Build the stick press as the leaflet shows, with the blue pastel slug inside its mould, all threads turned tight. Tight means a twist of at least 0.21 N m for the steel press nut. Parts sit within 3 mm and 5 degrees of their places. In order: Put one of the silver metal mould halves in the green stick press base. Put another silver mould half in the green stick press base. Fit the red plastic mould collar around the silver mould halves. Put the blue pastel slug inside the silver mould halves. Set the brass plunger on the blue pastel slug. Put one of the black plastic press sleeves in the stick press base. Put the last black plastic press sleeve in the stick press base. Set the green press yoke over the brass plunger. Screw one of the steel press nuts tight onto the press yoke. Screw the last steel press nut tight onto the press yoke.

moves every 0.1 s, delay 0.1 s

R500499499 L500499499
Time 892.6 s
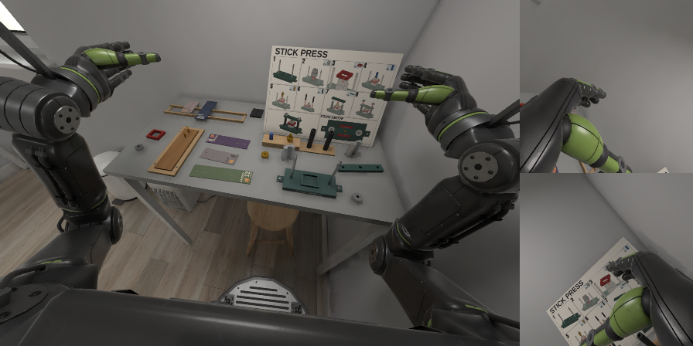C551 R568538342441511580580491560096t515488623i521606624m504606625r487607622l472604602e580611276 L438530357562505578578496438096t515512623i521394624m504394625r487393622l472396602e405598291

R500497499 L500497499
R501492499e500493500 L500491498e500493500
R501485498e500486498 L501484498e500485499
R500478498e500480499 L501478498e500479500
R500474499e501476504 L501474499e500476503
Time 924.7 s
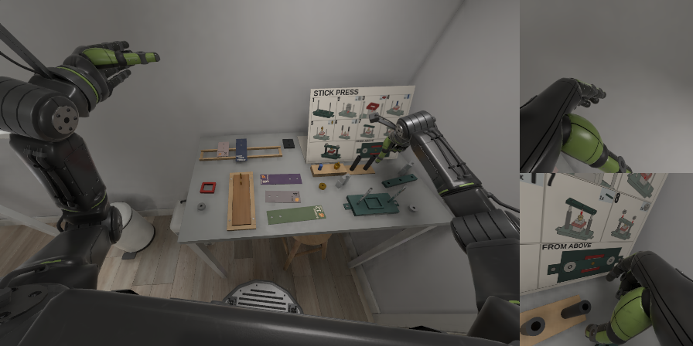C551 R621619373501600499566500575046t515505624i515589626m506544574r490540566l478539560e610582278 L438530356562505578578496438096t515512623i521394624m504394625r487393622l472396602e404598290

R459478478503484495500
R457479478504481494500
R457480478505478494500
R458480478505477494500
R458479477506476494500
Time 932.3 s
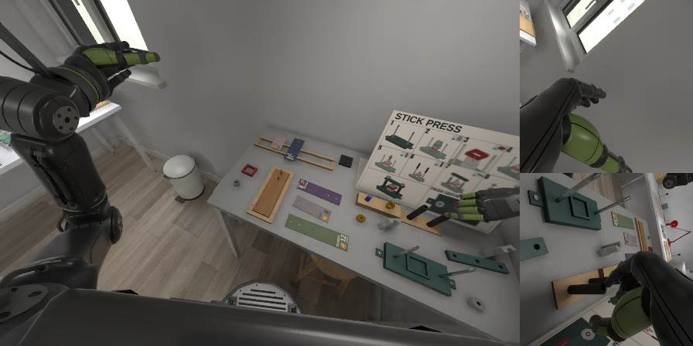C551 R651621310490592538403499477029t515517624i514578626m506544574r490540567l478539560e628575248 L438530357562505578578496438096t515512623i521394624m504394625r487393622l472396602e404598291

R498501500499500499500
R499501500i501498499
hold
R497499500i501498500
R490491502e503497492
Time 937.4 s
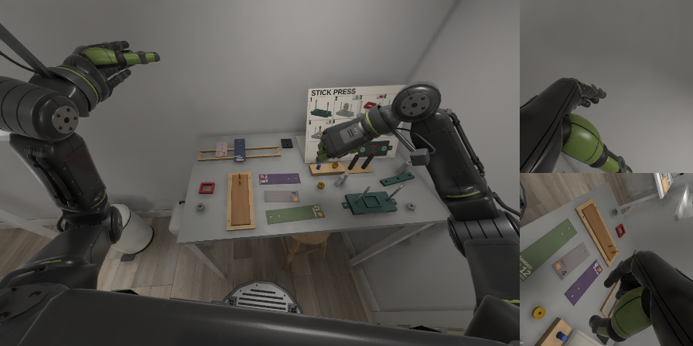C551 R552591340506591541403515480028t515517624i515577625m506544574r490540567l478539560e609583279 L438530356562505578578496438096t515512623i521394624m504394625r487393622l472396602e404598291

hold
hold
R509496504500505500500
R517495510499512500500
R522500514497521501500
R523507515496529502500
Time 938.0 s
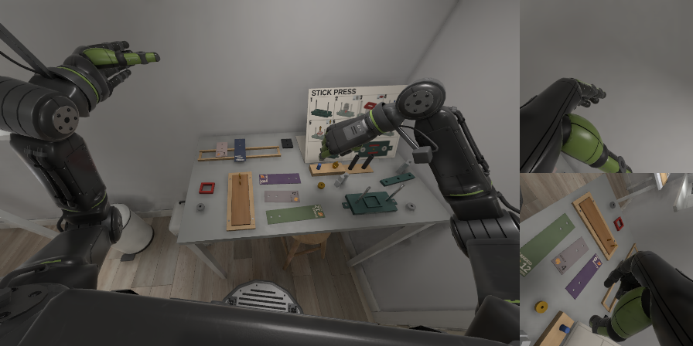C551 R555590343509591540402515489028t515517624i515577625m506544574r490540567l478539560e610582279 L438530356562505578578496438096t515512623i521394624m504394625r487393622l472396602e405598290

R521510514497533502500
R518509513497533502500
R516508511497533502500
R516508511498533502500
R515507510498533503500
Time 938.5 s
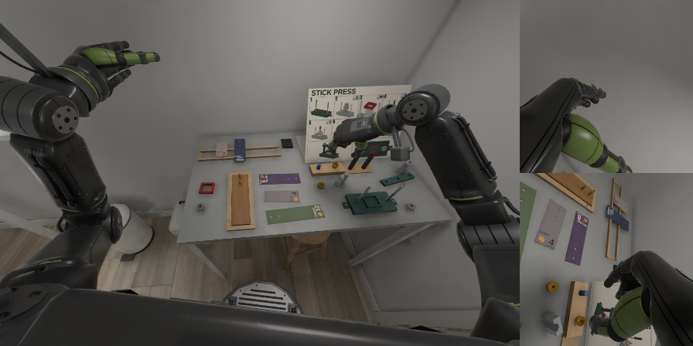C551 R567595350525594522412512545028t515517624i515577625m506544574r490540567l478539560e612583276 L438530356562505578578496438096t515512623i521394624m504394625r487393622l472396602e404598290

R514506510498533503500
R514507510499533503500
R514507509500533504500
R514506509500533504500
R514506509500533504500
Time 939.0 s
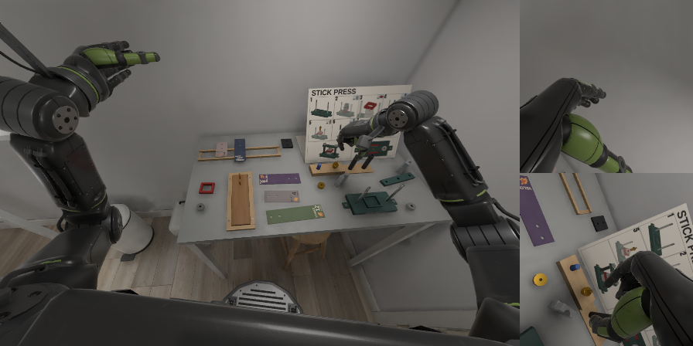C551 R576600355526596502455510589028t515517624i515577625m506544574r490540567l478539560e610585276 L438530356562505578578496438096t515512623i521394624m504394625r487393622l472396602e404598290

R514506509501533504500
R514507508502533503500
R515507508502534503500
R514506508502533503500
R514506508503533503500
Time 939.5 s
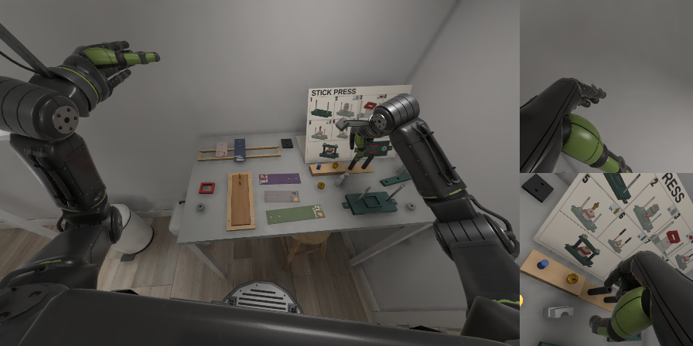C551 R583604360516598490516507598028t515517624i515577625m506544574r490540567l478539560e605588280 L438530356562505578578496438096t515512623i521394624m504394625r487393622l472396602e404598290

R515506508503533502500
R515507508503533502500
R515507508504533502500
R516507508504533501500
R517507508504533500500
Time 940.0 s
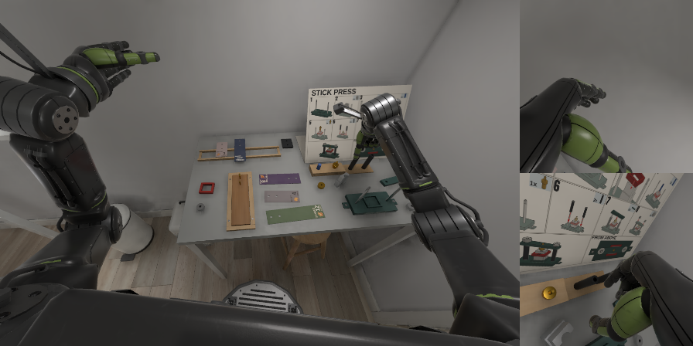C551 R591608365504599489571505570028t515517624i515577625m506544574r490540567l478539560e597589286 L438530356562505578578496438096t515512623i521394624m504394625r487393622l472396602e404598290

R518509509504533500500
R518510510504533500500
R520512511504533499500
R522514512504531498500
R519517511503524498500
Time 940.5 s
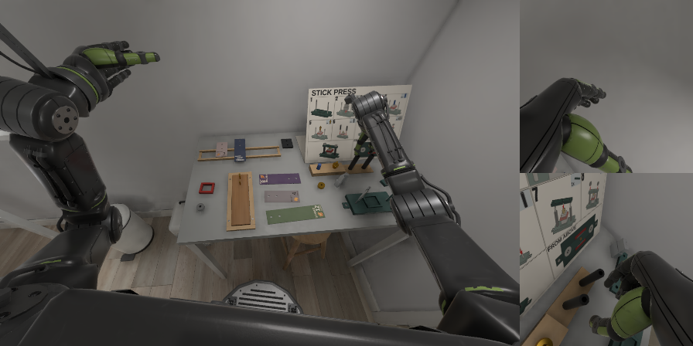C551 R601614370499600496599501514028t515517624i515577625m506544574r490540567l478539560e586585294 L438530356562505578578496438096t515512623i521394624m504394625r487393622l472396602e405598290

R515518508502516499500
R508511503502508499500
R503507499
Rt501501500i501501500
hold
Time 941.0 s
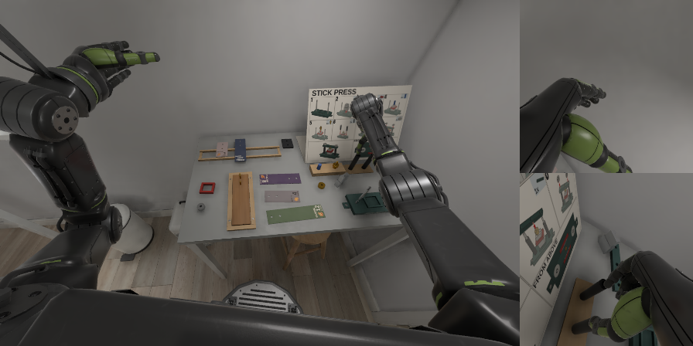C551 R608619375501600500599499487029t514516624i514576625m506544574r490540567l478539560e580578301 L438530356562505578578496438096t515512623i521394624m504394625r487393622l472396602e405598291

R502507499499498501500i501502501
R506504499501493501500t502503501
R510501499504487500500
R514499499507480501500t500501501e531522476
R516495499509475502500t499500500i500505501
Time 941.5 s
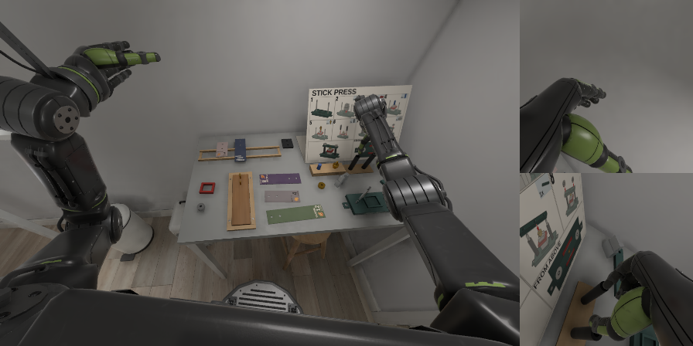C551 R610619375501600502600499496026t516518625i515573625m506544574r490540567l478539560e584582298 L439530357562505578578496438096t515512623i521394624m504394625r487393622l472396602e405598290

R517493499510472502500t499499499i500512501
R513494499510471503500i500502499
R512495499510471504500
R513495500510471505500
R514499500509472506500i499499500
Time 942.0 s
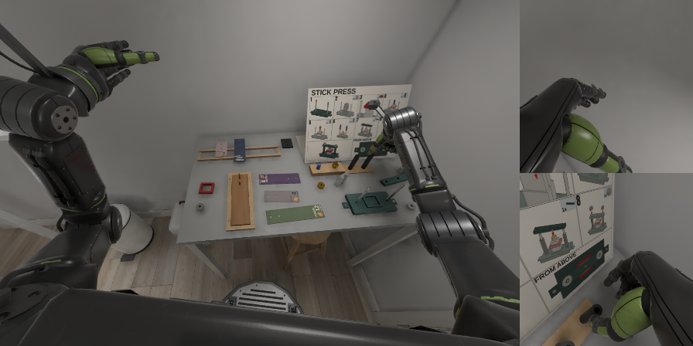C551 R616617376490598517589501545028t515517624i516578625m506544574r490540567l478539560e601591281 L438529356562505578578496438096t515512623i521394624m504394625r487393622l472396602e404598290

R515504501507474506500
R512512501505483504500
R507517500503493502500
R503512499501498501500
hold
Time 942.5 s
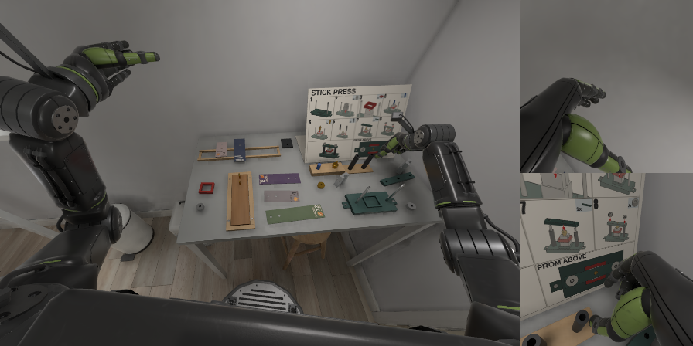C551 R623622377475595521567501574028t515517624i515577625m506544574r490540567l478539560e607592273 L438529356562505578578496438096t515512623i521394624m504394625r487393622l472396602e404598291

hold
hold
hold
hold
R508491498499500498500t500488500i500512500
R517484496496501495500
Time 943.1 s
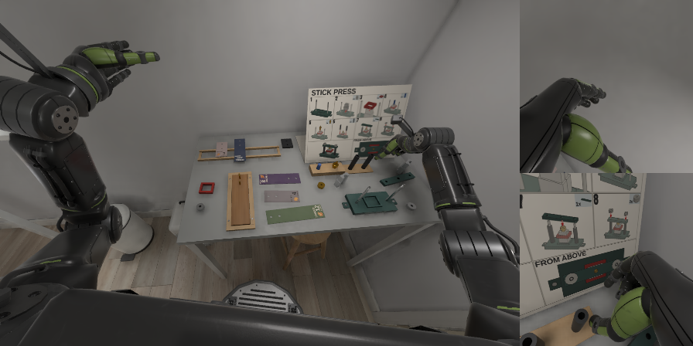C551 R623623377475594521567501574028t515517624i515577625m506544574r490540567l478539560e607592273 L438529356562505578578496438096t515512623i521394624m504394625r487393622l472396602e404598291

R529485495489503488500
R538491494483505482500
R542495495480507479500
R541499495480507479500
R533504495486504485500
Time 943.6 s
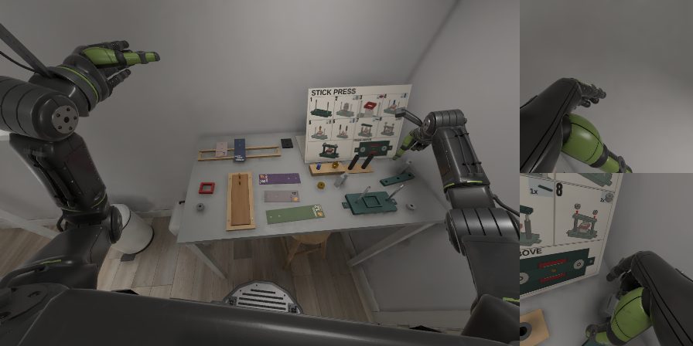C551 R641618374499600499572501569046t515505624i515589625m506544574r490540567l478539560e607581282 L438529356562505578578496438096t515512623i521394624m504394625r487393622l472396602e404598291

R524508495492502491500
R513506495
hold
R500499498
hold
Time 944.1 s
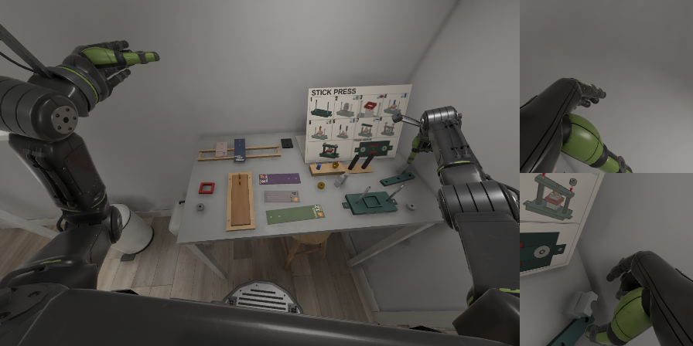C551 R653621371514598484575500566046t515505624i515589625m506544574r490540567l478539560e603574289 L438529356562505578578496438096t515512623i521394624m504394625r487393622l472396602e404598290

R499500499t500507500i500494500
R499507499
R499514498i500494500
R499515497t500505500i500495500
R499512498500499499500i500494500
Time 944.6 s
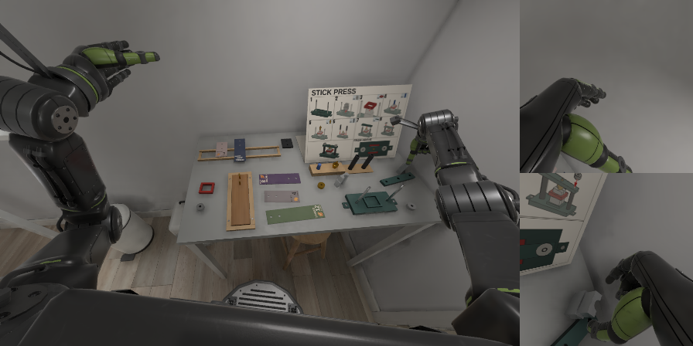C551 R653624371514598484575500566037t515511624i515583625m506544574r490540567l478539560e602574290 L438530356562505578578496438096t515512623i521394624m504394625r487393622l472396602e404598290

R499509499t500504500
R499507498500500500500t500503500i500495500
Rt500504500i500495500
Ri500495500
Rt500504500i500495500
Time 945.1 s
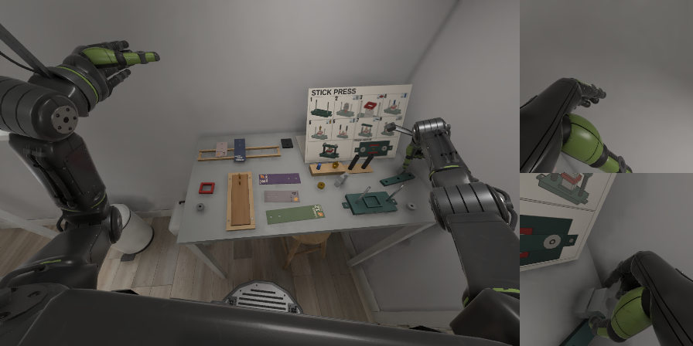C551 R653630371515598484575500566028t515516624i515575625m506544574r490540567l478539560e601576290 L438529356562505578578496438096t515512623i521394624m504394625r487393622l472396602e404598290

Rt500504500i500495500
Ri500495500
Rt500504500i500495500
Rt500499500i500495500
Rt501503500i501497499r500500499l501500499
Rt501510499i502491498m500500498r500500497l501500498
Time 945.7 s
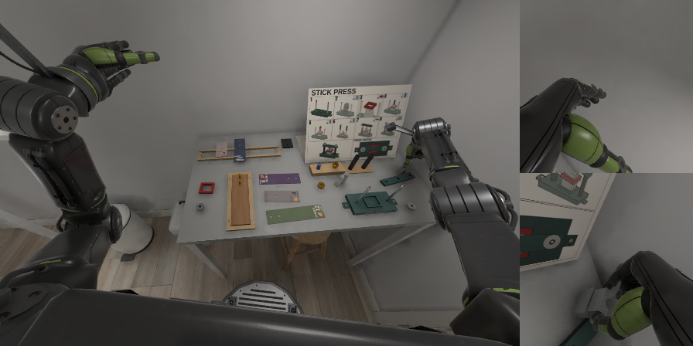C551 R653629371515598484575500566021t515520624i515569626m506544574r490540567l478539560e601576290 L438529356562505578578496438096t515512623i521394624m504394625r487393622l472396602e404598290

Rt501518497i502486496m500500497l501500497
R498498498t501518496i502485496r500500497
Rt502518496i502483495m500500497r500500497l501500497
R499498498m500500497r500500497
Rm500500497r500500497l501500498
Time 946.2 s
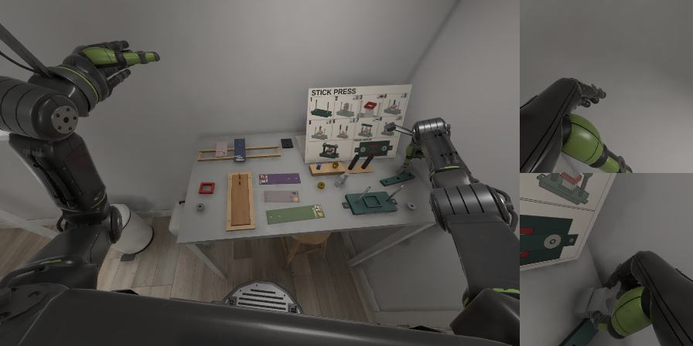C551 R653629371515598483575500566018t515522624i516568625m507544571r490540563l479539557e601576290 L438529356562505578578496438096t515512623i521394624m504394625r487393622l472396602e404598290

Rt501517496m500500497r500500497l500500498
hold
R498494498m500500497r500501497l500500498
R497486497
R494479493500496500500m500500497l500501498
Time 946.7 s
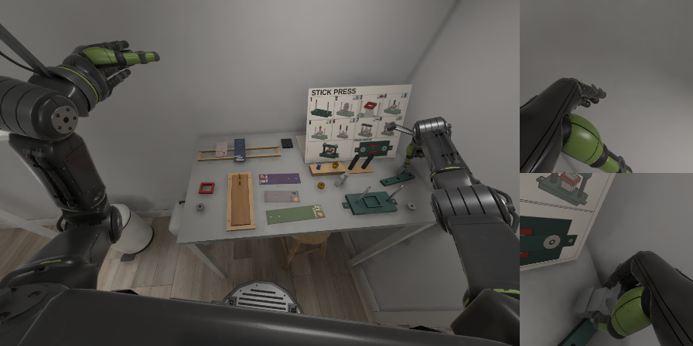C551 R652628370515598484575500566018t515522624i515568625m507544566r490540558l479539553e601576289 L438530356562505578578496438096t515512623i521394624m504394625r487393622l472396602e404598290

R488476488500489500500e522509475
R484476484500484500500m500501498r500501499
R481477482500478500500
R478479481499472500500l500501499
R477481480499468501500r499501499
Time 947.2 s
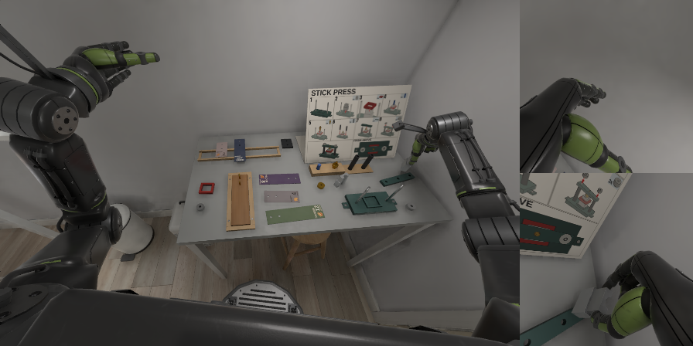C551 R645617364519597489553499585019t515522624i515568625m507545563r490541557l479540552e612581275 L438530356562505578578496438096t515512623i521394624m504394625r487393622l472396602e404598290

R478484481500466501500
R480486482500466501500
R482487483499467501500
R482487483499467501500
R482488484500467501500
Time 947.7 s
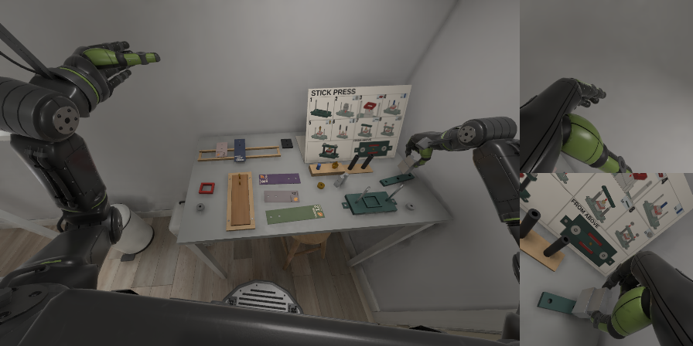C551 R634610356522598500494501600019t515522624i515568625m507545563r490542556l478541551e623580259 L438530356562505578578496438096t515512623i521394624m504394625r487393622l472396602e404598290

R483488484500466501500
R483488484500466501500
R483489484500467501500
R483489484500467501500
R482488483500467501500
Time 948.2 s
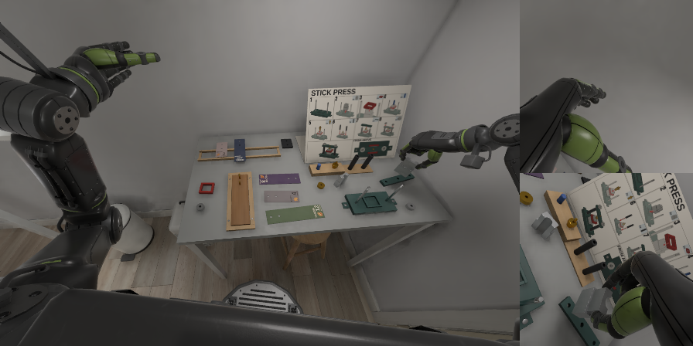C551 R625604348517598513436501577019t515522624i515568625m507545563r490542556l478541551e626577254 L438530356562505578578496438096t515512623i521394624m504394625r487393622l472396602e404598290

R481487483500467500500
R480488482499466500500
R478488481499466501500
R475489478499467501500
R470491474499468500500
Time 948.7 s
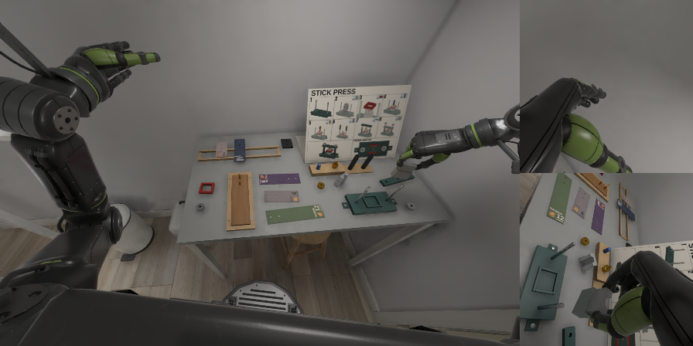C551 R614598339506598520403501525019t515522624i515568625m507545563r490542556l478541551e625576257 L438530356562505578578496438096t515512623i521394624m504394625r487393622l472396602e404598290

R472501475500476500500
R479516481500487501500
R488532489e501510488
R495544496e499512489
R499544499
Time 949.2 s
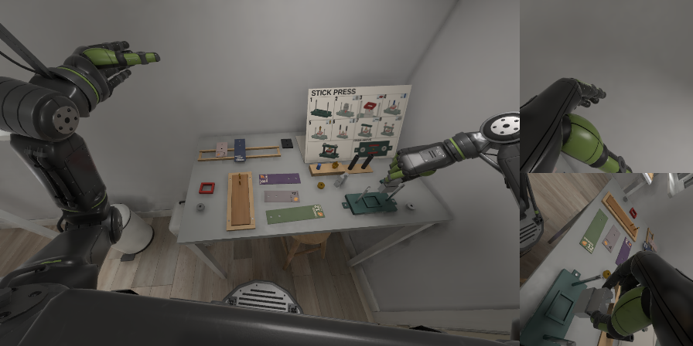C551 R603607330500598521400501495019t515522624i515568625m507545563r490542556l478541551e625578254 L438530356562505578578496438096t515512623i521394624m504394625r487393622l472396602e404598291

R500535499
R499521499
R499507499
hold
hold
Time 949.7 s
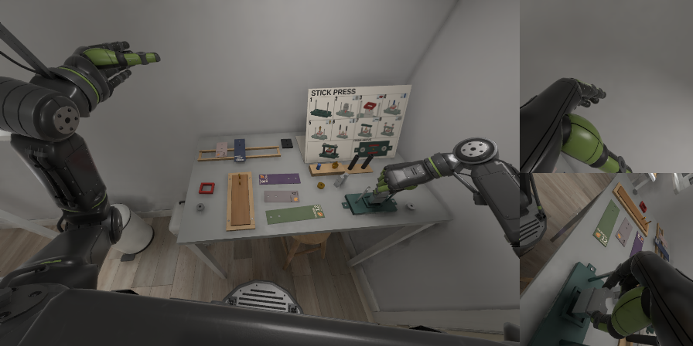C551 R603621329500598520400501495019t515522624i515568625m507545563r490542556l478541551e624583251 L438530356562505578578496438096t515512623i521394624m504394625r487393622l472396602e404598290

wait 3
R499499500t502518496r500501499l500501500
hold
hold
R500499499500499500500
R500500498
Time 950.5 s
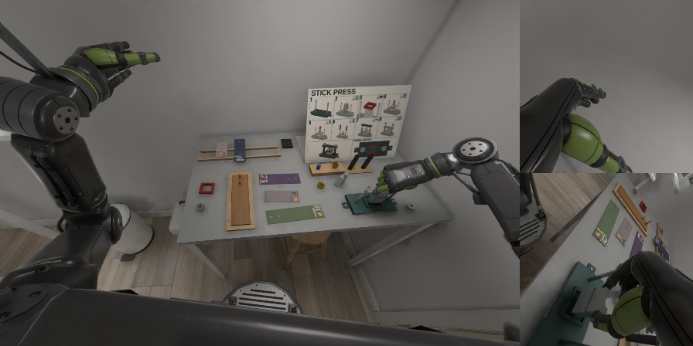C551 R603621330500598520400501495019t515522624i515568625m507545563r490543556l478542551e624583251 L438530357562505578578496438096t515512623i521394624m504394625r487393622l472396602e404598290

R500502498499499500500
R500503499
R500505499
R499506498
R499506498
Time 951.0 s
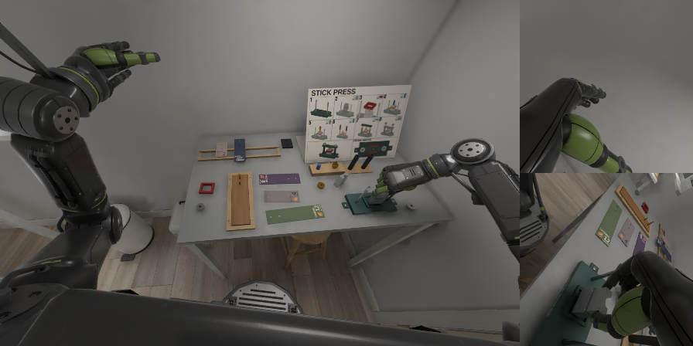C551 R603623329500598519400501494019t515522624i515568625m507545563r490543556l478542551e623584252 L438530357562505578578496438096t515512623i521394624m504394625r487393622l472396602e404598290

R499503498
R500502497
R500501498
R499500499
hold
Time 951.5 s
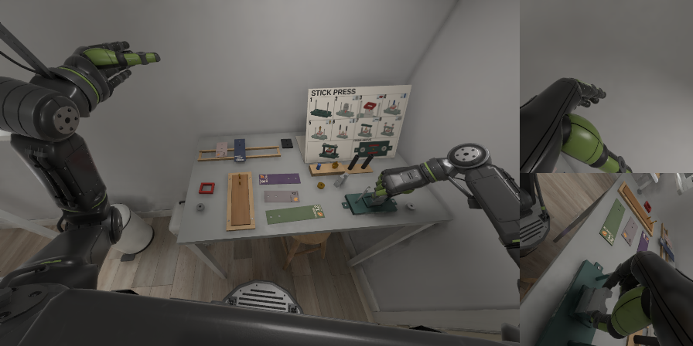C551 R603626329500598519400501494019t515522624i515568625m507545563r490543556l478542551e623585251 L438530356562505578578496438096t515512623i521394624m504394625r487393622l472396602e404598290

R499499499
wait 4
R499500498
hold
hold
hold
Rt501509498i501492498
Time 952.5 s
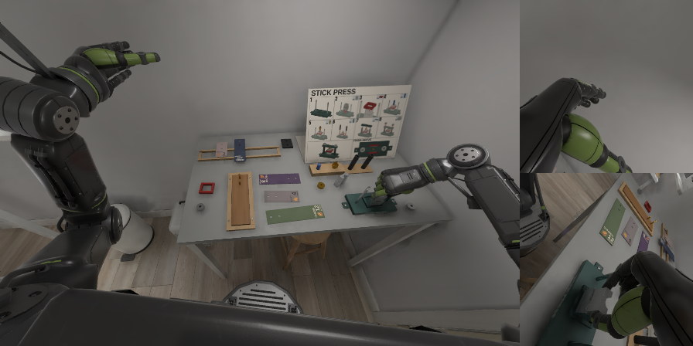C551 R603626329500598519400501494020t515521624i515568625m507545563r490543556l478542551e623585251 L438530357562505578578496438096t515512623i521394624m504394625r487393622l472396602e404598290

Rt501500500i500499500
Rt500498500i500502500
R499498499t500496500i500504500
R500487499t500491500i500512500m500499503r500499502l500499501
R499474500t500482499i500520500m500500506r500498506l501497503
R498461501t500486500i500516500m500500506r500499504l500499504
R495455504t500492500m500500506r500497504l501498504
R488465513502496500500t500499500m500499505r500499505l501499505
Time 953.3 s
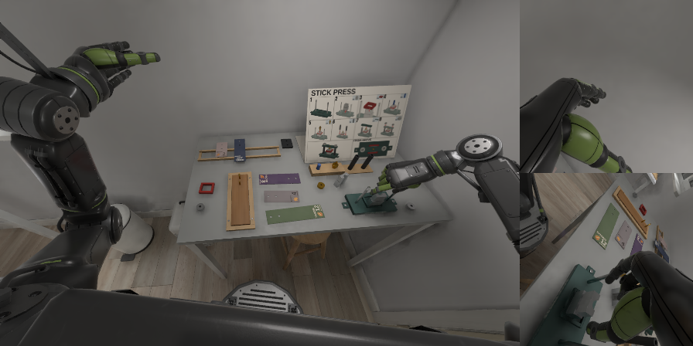C551 R603616329499598519400501494045t515506624i515587625m507544568r490541560l478540553e624582252 L438530357562505578578496438096t515512623i521394624m504394625r487393622l472396602e404598290

R479482522504491501500m500499504
R473500529507485502500m500500503l501500504
R470514531509479502500r500500502l500500502
R470522531509478503500r500500501
R473524529508480503500
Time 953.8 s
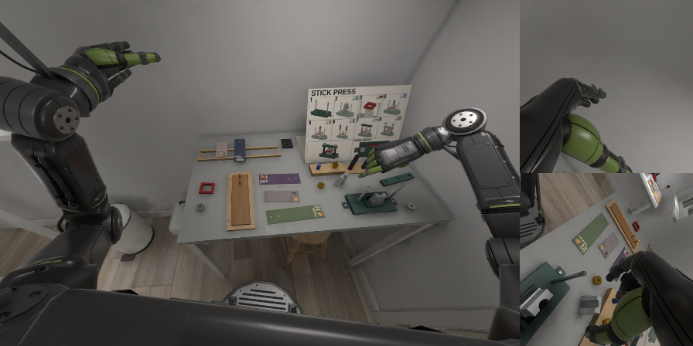C551 R591610342492596528404500472046t515505624i515589625m507544574r490540565l479539559e617583268 L438530357562506578578496438096t515512623i521394624m504394625r487393622l472396602e404598290

R480524521506487502500
R487520512504494501500
R494512505502497501500
hold
hold
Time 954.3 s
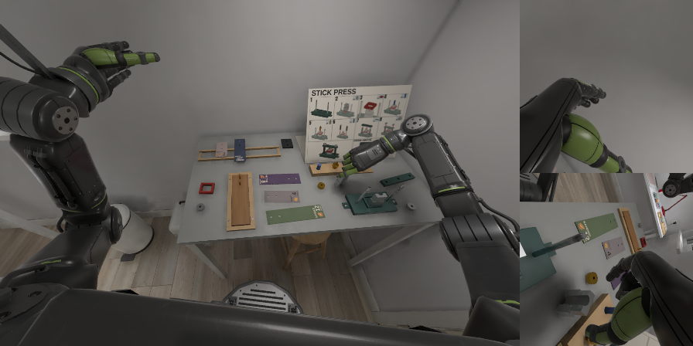C551 R582622352482593533413500451046t515505624i515589625m507544574r490540566l478539560e607586279 L438530356562505578578496438096t515512623i521394624m504394625r487393622l472396602e404598290

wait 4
R500498499
hold
hold
R500499499
hold
R500503499t500506500i500494500
R500511499
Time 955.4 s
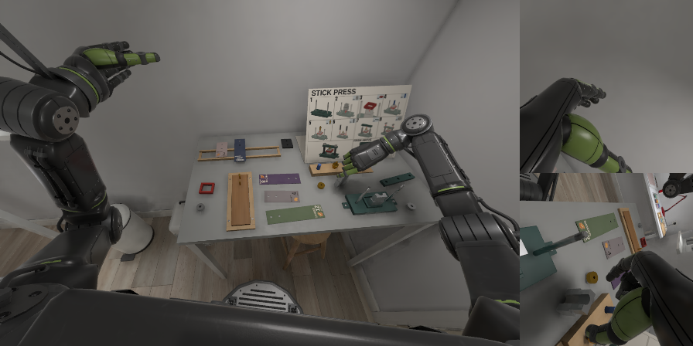C551 R582622353481592533413500451046t515505624i515588625m507544574r490540566l478539560e607586279 L438530356562505578578496438096t515512623i521394624m504394625r487393622l472396602e404598290

R500516499500501500500
R500515499t500505500i500495500
R500511499t500504500i500495500
R500508499i500495500
R500504499t500504500i500495500
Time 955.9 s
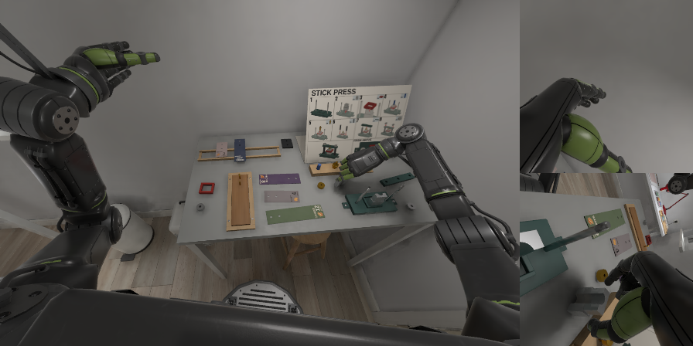C551 R582629353482593533412500452033t515513624i515579625m507544574r490540566l478539560e606588278 L438530356562505578578496438096t515512623i521394624m504394625r487393622l472396602e404598290

Ri500495500
Rt500504500i500495500
Rt500504500i500495500
Rt500504500i500495500
Rt500504500i500495500
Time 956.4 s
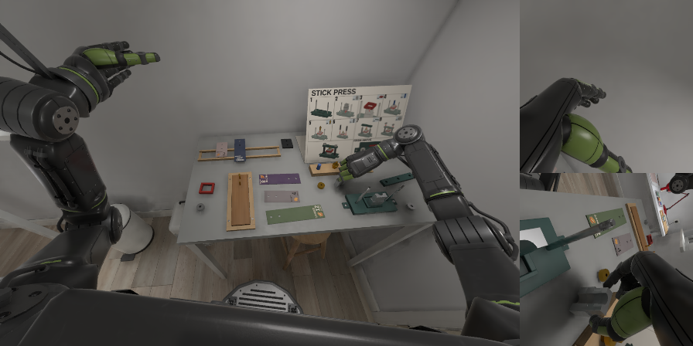C551 R582630353482593533412500452025t515518624i515572625m507544574r490540566l478539560e605589278 L438530356562505578578496438096t515512623i521394624m504394625r487393622l472396602e404598290

Rt500504500i500495500
Rt500504500i500495500
Rt501500500i500499500
Rt501506499i501493498m500500499l501501499
Rt501513497i502487496m500500497r500500497l501500497
Rt501518496i502483495
Rm500500497r500500497l501500497
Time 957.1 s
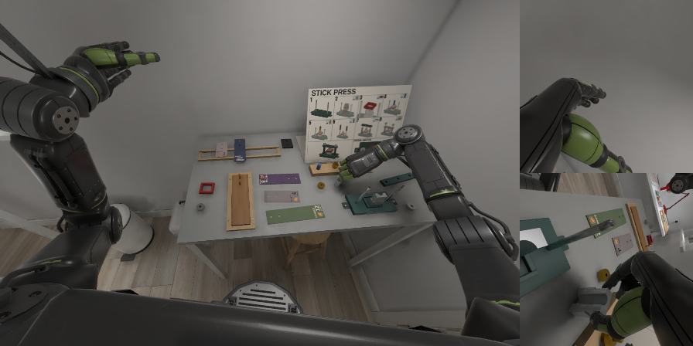C551 R582630353482593533412500452020t515521624i515568625m507544573r490540565l479539559e605589278 L438530356562505578578496438096t515512623i521394624m504394625r487393622l472396602e404598290

R499495499m500500497r500500497l501500497
R500487498t501517496m500500497
R504475495501502500500m500500497r500500497l500500498
R509464490500505500500m500500497r500501497l500500498
R517465482500511500500e524491478
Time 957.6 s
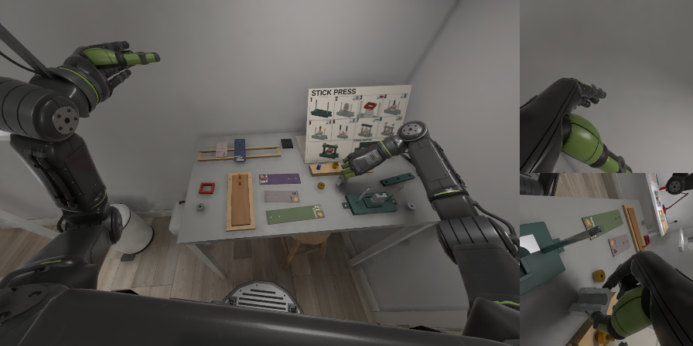C551 R583625352482592534412500453019t515522624i515567625m507544568r490540560l479539554e607587277 L438530356562505578578496438096t515512623i521394624m504394625r487393622l472396602e404598290

R527474473500519500500m500500497r500501498l500501498
R533487467500523500500
R535500466500523500500m500500497r500501498
R528510472499517500500
R516518483500508500500m500501498l500501499
